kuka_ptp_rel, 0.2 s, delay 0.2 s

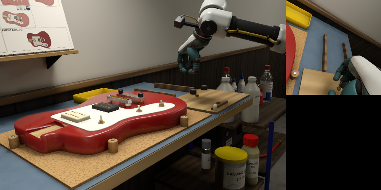R joints 11 40 96 12 -82 51, 462 -521 104, 0 0 -100, 66 -75 0, 10, tips 17 29 106, 18 65 108, 7 44 74, -10 41 66, -22 40 59. Torso joints 441. Base. Camera 343 369 258, 29 -93 -24, -96 -29 -4

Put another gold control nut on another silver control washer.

PTP_REL {A1 -2.65, A2 4.89, A3 -3.35, A4 8.72, A5 8.28, A6 -7.79}
GRIP(10.2)
